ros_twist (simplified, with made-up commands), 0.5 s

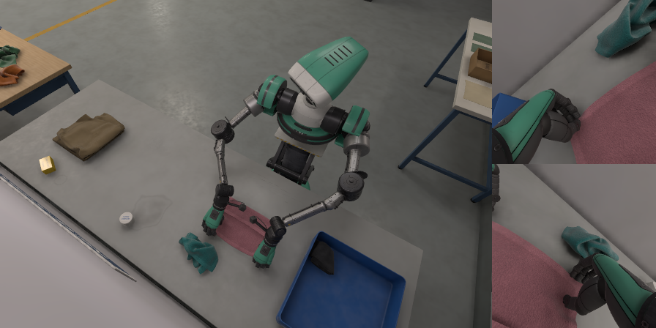R 658 -145 17, -3 1 -100, 100 -2 -3, 37, tips 15 21 125, 21 72 125, 4 72 126, -13 73 122, -28 75 109. L 675 87 15, -9 0 -100, -100 2 9, 0, tips 16 -43 122, 21 -57 125, 4 -57 124, -12 -53 122, -27 -56 109. Base. Camera 987 130 1161, -52 -24 -82, -49 87 5

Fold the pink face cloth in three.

right_twist: {linear: {x: -0.006, y: 0.000, z: -0.004}, angular: {x: 0.00, y: -0.03, z: 0.00}}
right_gripper: {position: 0.015}
right_thumb: {thumb_x: 0.002, thumb_y: 0.032, thumb_z: -0.006}
right_index: {index_x: 0.000, index_y: -0.016, index_z: -0.003}
right_middle: {middle_x: 0.000, middle_y: -0.008, middle_z: -0.002}
right_ring: {ring_x: 0.000, ring_y: -0.014, ring_z: 0.000}
right_little: {little_x: 0.000, little_y: -0.014, little_z: 0.000}
left_twist: {linear: {x: 0.000, y: 0.000, z: 0.000}, angular: {x: 0.00, y: 0.00, z: 0.00}}
left_gripper: {position: 0.000}
left_thumb: {thumb_x: 0.000, thumb_y: 0.000, thumb_z: 0.000}
left_index: {index_x: 0.000, index_y: 0.000, index_z: 0.000}
left_middle: {middle_x: 0.000, middle_y: 0.000, middle_z: 0.000}
left_ring: {ring_x: 0.000, ring_y: 0.000, ring_z: 0.000}
left_little: {little_x: 0.000, little_y: 0.000, little_z: 0.000}
cmd_vel: {linear: {x: 0.000, y: 0.000}, angular: {z: 0.000}}
